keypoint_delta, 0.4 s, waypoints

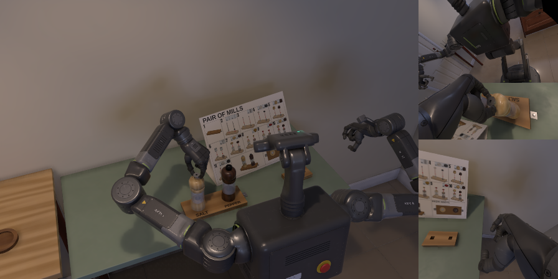R 536 989 1175, -39 92 -3, -6 0 100, 29, tips 16 17 107, 16 77 107, 6 43 74, -10 40 66, -21 40 59. L -64 970 995, 0 100 0, -84 0 54, 10, tips 16 -29 124, 15 -62 126, 7 -45 63, -10 -43 56, -22 -42 51. Base. Camera 1164, -1 63 78, 100 2 0

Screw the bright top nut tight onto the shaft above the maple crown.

R500500499500500501500499501t500500500i500500500m500500499r500500500l500500500 L500500499428500545568500457t500539499i507459500m499442562r501503508l501502505 B500500500
